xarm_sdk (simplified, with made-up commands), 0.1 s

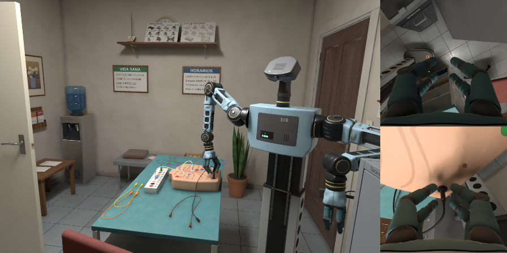R 36 -407 116, 9 29 -95, -91 41 4, 23, tips 19 -19 131, 19 20 131, -19 19 132, -19 -19 131. L 369 318 208, -1 10 -99, 100 1 -1, 24, tips 19 20 131, 19 -20 131, -19 -20 131, -19 20 131. Base. Camera 1286 400 693, -77 -61 -19, -63 78 2
right.set_servo_cartesian([35.5, -407.1, 116.4, 177.6, 17.3, -114.8])
right.set_gripper_position(173)
right.move_thumb(18.6, -19.4, 131.2)
right.move_index(18.6, 19.6, 131.4)
right.move_middle(-18.6, 19.3, 131.6)
right.move_ring(-18.6, -19.2, 131.0)
left.set_servo_cartesian([368.6, 318.3, 207.5, -179.7, -5.9, 90.3])
left.set_gripper_position(179)
left.move_thumb(18.7, 20.0, 131.2)
left.move_index(18.6, -19.7, 131.0)
left.move_middle(-18.6, -19.6, 131.5)
left.move_ring(-18.6, 20.2, 131.3)
base.move(0.0, 0.0, 0.0)

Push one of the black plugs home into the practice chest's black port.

right.set_servo_cartesian([35.3, -407.4, 116.1, 177.6, 17.3, -114.8])
right.set_gripper_position(147)
right.move_thumb(18.6, -16.4, 131.2)
right.move_index(18.6, 16.6, 131.4)
right.move_middle(-18.6, 11.2, 131.1)
right.move_ring(-18.6, -11.3, 131.0)
left.set_servo_cartesian([368.3, 318.2, 207.6, -179.7, -5.9, 90.3])
left.move_index(18.6, -19.8, 130.9)
left.move_ring(-18.6, 20.1, 131.3)
base.move(-0.1, -0.1, 0.0)
